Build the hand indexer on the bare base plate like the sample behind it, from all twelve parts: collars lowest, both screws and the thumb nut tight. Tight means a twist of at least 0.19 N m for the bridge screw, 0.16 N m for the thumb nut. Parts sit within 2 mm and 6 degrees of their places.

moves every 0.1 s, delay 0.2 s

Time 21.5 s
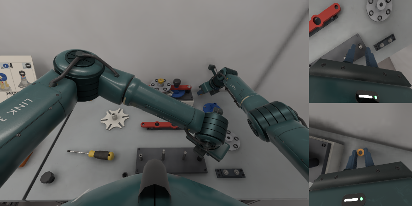C545 R568633405477585547590500544021e576572306 L546618309522595523572500430030e465541314 E500546

R486473469500494500500 L458499527500489500500
R481484457500491500500 L455503529501489500500
R478492450499490501500 L452504531501488500500
R477494447499491501500 L450504531501488500500
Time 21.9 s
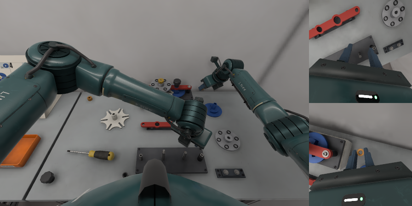C545 R565619398476585546588499547021e588578298 L532616318519595525580500440048e452539316 E500546

R477495446499491501500e520518468 L449504532501488500500e460494496
R477495446499490501500 L450503532501488500500e463493494
R477495446499490501500 L450503532500488500500
R478495446500491500500 L450504531500488500500
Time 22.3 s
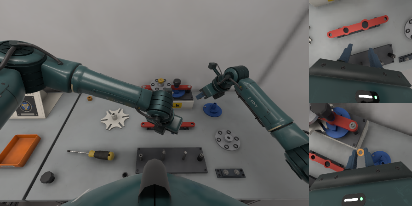C545 R556616377471585543582499558021e599587284 L512617331515594530589500454048e434538316 E500546

R477495445500491500500 L449505532501488500500
R477495446499490501500 L449504532501488500500
R477495446499490501500 L449503532501488500500e474499489
R477495446499490501500e509505479 L449503531501488501500e477498489
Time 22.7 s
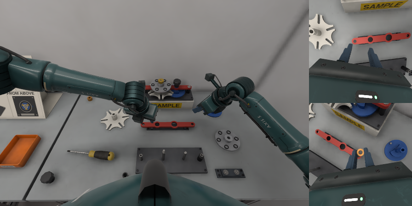C545 R547615354466585539574499567021e606590272 L491619345510594532595500470048e419537312 E500546

R477495446500491501500 L450503531501488500500e480501490
R478496447500491500500 L450504531501488500500e482502490
R478496447499490500500 L450503532501488500500
R480501452499490501500 L449504531501488500500
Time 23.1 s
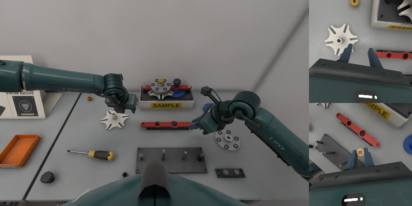C545 R538612332460585534564500577021e610591263 L471620358504594534599501487048e408537307 E500546

R487510468 L450503531501488500500
R493516484 L449503530501487500500
R497513494 L450503531501487500500
R499507498 L450504531501488500500
